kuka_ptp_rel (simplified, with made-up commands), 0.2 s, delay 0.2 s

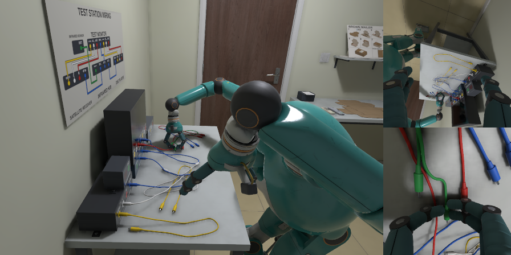R joints 97 88 -80 99 110 -73 -141, 484 -326 9, -11 22 -97, -98 15 15, 4, tips 0 -13 130, 12 8 129, -12 10 132. L joints 144 123 -84 109 -48 102 44, 351 386 298, 12 -41 -90, 96 26 1, 126, tips 0 75 145, 12 -74 147, -12 -74 147. Torso joints 382. Base. Camera 418 820 613, -1 -92 -38, -100 0 4

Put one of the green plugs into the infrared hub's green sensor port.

R: PTP_REL {A1 0.05, A2 0.08, A3 0.07, A4 0.07, A5 0.03, A6 -0.09, A7 0.03}
R: GRIP(0.0)
R: SET_thumb({thumb_x 0.0, thumb_y -1.0, thumb_z 1.0})
R: SET_index({index_x 0.0, index_y 1.0, index_z 0.6})
R: SET_middle({middle_x 0.0, middle_y 1.0, middle_z 0.5})
L: PTP_REL {A1 0.01, A2 0.05, A3 0.02, A4 0.03, A5 0.01, A6 0.02, A7 0.00}
